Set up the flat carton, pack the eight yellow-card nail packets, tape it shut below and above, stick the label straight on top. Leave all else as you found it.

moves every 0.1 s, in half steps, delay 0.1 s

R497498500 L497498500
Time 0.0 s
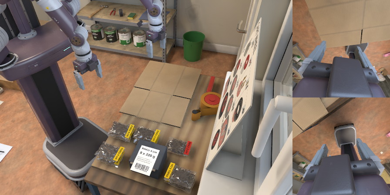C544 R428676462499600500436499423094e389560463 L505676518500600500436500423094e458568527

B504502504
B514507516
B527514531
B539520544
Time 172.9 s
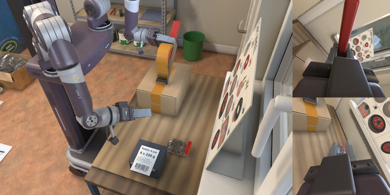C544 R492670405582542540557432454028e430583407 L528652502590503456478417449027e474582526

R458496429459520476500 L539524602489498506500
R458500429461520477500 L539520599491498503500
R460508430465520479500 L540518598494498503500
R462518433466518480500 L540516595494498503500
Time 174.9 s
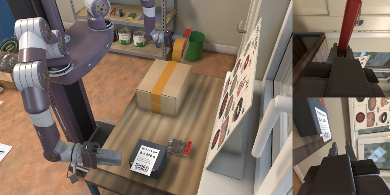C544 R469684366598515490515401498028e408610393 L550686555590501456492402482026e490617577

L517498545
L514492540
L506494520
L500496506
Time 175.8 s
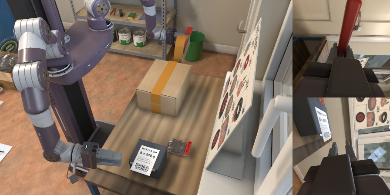C544 R469684365598515490515401498028e408610392 L553687563590501456493402483026e489619582

R499498499 L497498497
hold
hold
R497500500 L497496500
hold
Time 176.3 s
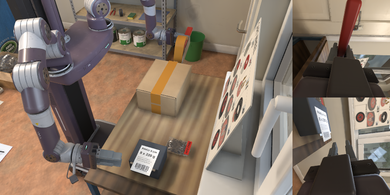C544 R469684365598515490515401498028e408610392 L553687563590501456493402483026e489619582

R497498500 L504496499497496503500
L537498492497476511500e510482451
L571502484497454520500e523468407
L588504475500444528500
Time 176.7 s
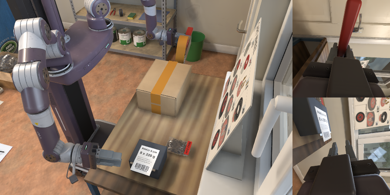C544 R469684365598515490515401498028e408610392 L556687562593504463498401484026e490618577

L592506471504446533500
L599506461504460535500
L599504450501476541500
L577506436497496551500
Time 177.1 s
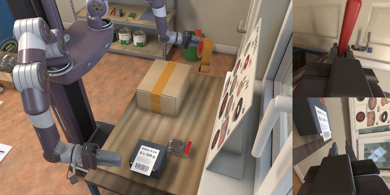C544 R469685365598515490515401497028e408610392 L577689556596526500526405485026e498609553

L544506420494510559500
L512504407494516562500
L487502398497518562500
L468502391500520559500
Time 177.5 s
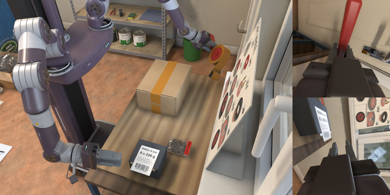C544 R469684365598515490515401498028e408610392 L589692539577564498563424483026e502600542

L461502389502518559500
L457502385505518559500
L457504382507520555500
L460518394503512540500
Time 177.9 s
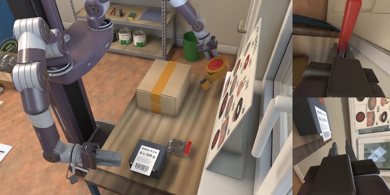C544 R469685365598515490515401497028e408610392 L581693516539592493587460470026e505598531

R500502503 L464534401496504521500
R507530501 L465542402491502514500
R514560500 L467544406493502513500
R518574499 L472548421493502510500
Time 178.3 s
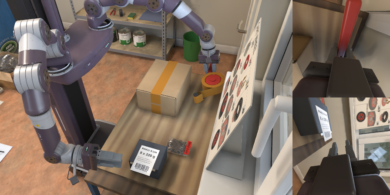C544 R470687365598515490515401498028e409613392 L573700493518598492592480465026e506609519

R521568499500500500500 L479550439494502506500
R525544500 L486544466
R531520500 L493538487497500500536
R534504500 L499520499
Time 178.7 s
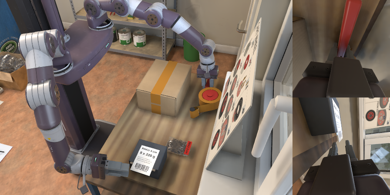C544 R475701364598514490514401497028e413627391 L569711480512599490592485464026e505623512

R533500499
R520498500
hold
hold
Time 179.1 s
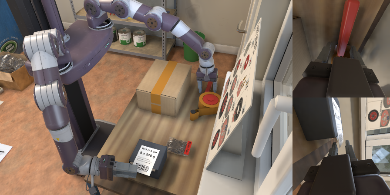C544 R482702364598515490514401498028e417629392 L569714479512599489592485464062e505627512

hold
hold
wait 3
L499498504
R500496503
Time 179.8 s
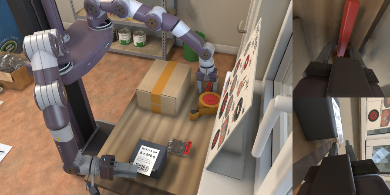C544 R482702364598515490515401498028e417629392 L569714479512599489592484464062e505627512

L499498504
hold
hold
R499498501500500500472
hold
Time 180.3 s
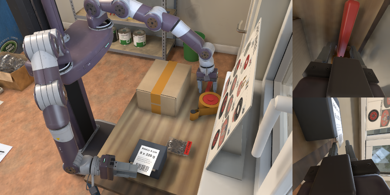C544 R482702364598515490515401497028e417628392 L569714479512599489592484464062e505627512

hold
hold
hold
hold
R497478497
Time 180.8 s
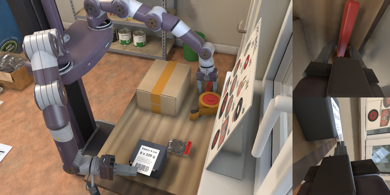C544 R482702364598514490514401497000e417628392 L569714479512599489592484464062e505627512

R493454487
R486432472500498500500
R483424466500496500500
R493430487499490499500
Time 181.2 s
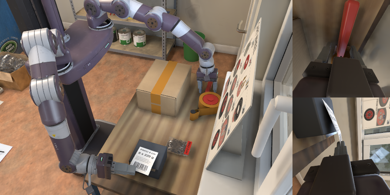C544 R480694360598515490515401497000e416621391 L569714479512599489592485464062e505627512

R507442521499480499500
R526460567500468500500
R539472602500460500500
R544478622500456500500
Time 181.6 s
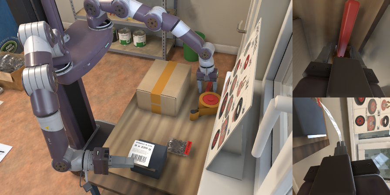C544 R482682364599515504515401499000e416611391 L569714479512599489592484464062e505627512

R544478625499454499500 L497490503500500497500
R543480626500454497500 L497446503499500490500
R541480628501452499500 L496400504499498482500
R539480628500452500500 L491378506499498479500
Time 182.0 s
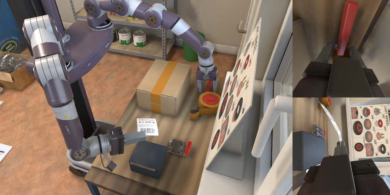C544 R492678390593514535514401504000e425607396 L569710479516598489592481464062e505619512

R539480628500454500500 L484380504499498482494
R540480626500454500500 L462402501501500490500
R539480625500454500500 L434430498504500499490
R539480622500454497500 L404456494503500506500
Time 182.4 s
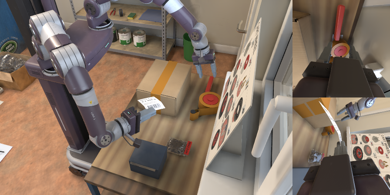C544 R500674416575515564512401508000e438603404 L564686480529595488589469466056e497592513

R537480623500452497500 L383470492504500510491
R536484625500450500500 L374478492506500514500
R534490623500450500500 L374480492506500514490
R533502619500448500500 L374480492506500514500
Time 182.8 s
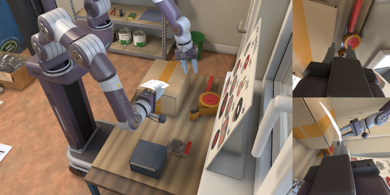C544 R508670442548514586508401512000e452603415 L542679478524597491590475465037e484577512

R527514611500446500500e542528531 L374480492506500514491e439464498
R523526578500460500500 L376478491506500514500
R524534541501476499500e529576527 L378484491506500514496e469482497
R524540519501490499500 L400510489504500513500
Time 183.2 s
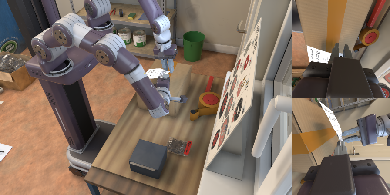C544 R514673463515515598503401514001e465612425 L516675476515599494592484464018e471568511

R499498499500502500500 L501498501500500500500
R501486499497506497500 L513488504500502500500
hold
hold
